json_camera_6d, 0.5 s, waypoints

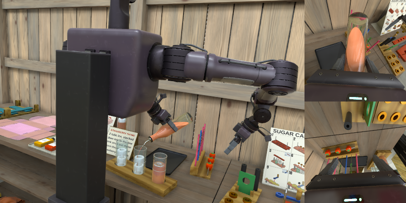R 358 210 1076, -51 76 40, -48 14 -87, 110. L 95 133 1175, 62 68 39, 50 4 -86, 59. Base. Camera 570, 7 -98 -19
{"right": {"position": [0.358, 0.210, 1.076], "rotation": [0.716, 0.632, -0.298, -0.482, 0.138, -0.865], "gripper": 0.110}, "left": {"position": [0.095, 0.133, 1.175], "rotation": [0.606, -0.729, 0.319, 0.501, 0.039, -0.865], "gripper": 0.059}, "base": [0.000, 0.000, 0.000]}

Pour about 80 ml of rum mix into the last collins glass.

{"right": {"position": [0.359, 0.209, 1.076], "rotation": [0.717, 0.630, -0.299, -0.482, 0.139, -0.865], "gripper": 0.109}, "left": {"position": [0.071, 0.099, 1.144], "rotation": [0.434, -0.885, 0.167, 0.462, 0.060, -0.885], "gripper": 0.047}, "base": [0.000, 0.000, 0.000]}
